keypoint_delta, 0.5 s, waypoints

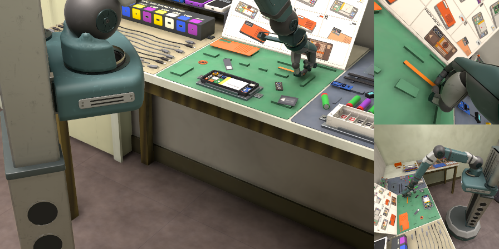R 350 764 1556, 9 100 -4, 72 -4 70, 0, tips 17 35 106, 19 54 108, 7 43 70. Base. Camera 767, 0 51 86, 100 0 0

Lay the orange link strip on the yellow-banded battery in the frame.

R500494499500499500500499500t500501499i500499500m500500501 B500500500
